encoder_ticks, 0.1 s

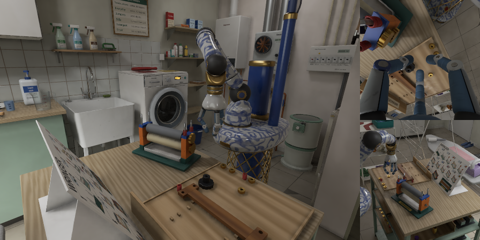R joints 50 35 84 118 -39 65 -62, 415 94 172, -2 0 -100, -39 92 1, 29, tips 0 -23 146, 19 11 147, -20 11 146. Torso joints 568. Base. Camera 1005 517 444, -66 -69 -30, -72 69 1
2622,2450,2999,3388,1607,2785,1342,29,0,-23,146,19,11,147,-20,11,146,568,0,0,2048

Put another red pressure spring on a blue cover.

2462,2453,2892,3406,1583,2705,1548,29,0,-23,146,19,11,147,-20,12,147,568,0,0,2048
